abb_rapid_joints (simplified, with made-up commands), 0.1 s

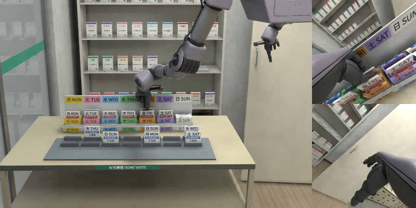R joints 65 13 7 124 25 -123, 768 -443 308, 25 -39 -89, 82 -40 41, 96, tips 15 -12 123, 26 105 124, 5 106 125, -16 106 122, -40 102 103. L joints 17 14 58 39 -37 -35, 559 363 105, 10 -4 -99, -97 23 -11, 4, tips 15 -36 125, 21 -54 126, 5 -55 125, -12 -42 56, -28 -39 51. Torso joints 805. Base. Camera -1211 823 700, 92 -26 -30, -27 -96 0
T_ROB_R: MoveAbsJ [65.2,13.0,6.9,124.0,25.2,-122.9], v10, fine, tool0;
T_ROB_R: g_MoveTo 96.0;
T_ROB_R: Set_thumb [15.0,-12.1,123.1];
T_ROB_R: Set_index [25.9,105.4,124.4];
T_ROB_R: Set_middle [5.0,106.3,125.3];
T_ROB_R: Set_ring [-16.1,106.2,121.7];
T_ROB_R: Set_little [-39.7,102.0,103.2];
T_ROB_L: MoveAbsJ [17.1,14.2,57.8,39.1,-37.3,-35.5], v10, fine, tool0;
T_ROB_L: g_MoveTo 3.6;
T_ROB_L: Set_thumb [14.9,-35.9,124.7];
T_ROB_L: Set_index [21.0,-54.1,125.9];
T_ROB_L: Set_middle [5.0,-54.8,125.3];
T_ROB_L: Set_ring [-11.7,-42.0,55.7];
T_ROB_L: Set_little [-27.6,-39.4,51.1];
Set_torso [805.0];
Set_base [0.0,0.0,0.0];

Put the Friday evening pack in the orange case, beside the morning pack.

T_ROB_R: Set_thumb [15.0,-12.0,123.1];
T_ROB_L: MoveAbsJ [17.0,14.2,58.1,38.9,-37.5,-35.2], v20, fine, tool0;
T_ROB_L: g_MoveTo 5.5;
T_ROB_L: Set_thumb [14.8,-34.9,124.7];
T_ROB_L: Set_index [21.0,-55.5,126.0];
T_ROB_L: Set_middle [5.0,-56.2,125.4];
T_ROB_L: Set_ring [-11.6,-42.1,55.6];
T_ROB_L: Set_little [-27.3,-39.4,51.0];
Set_base [-0.2,0.3,0.0];
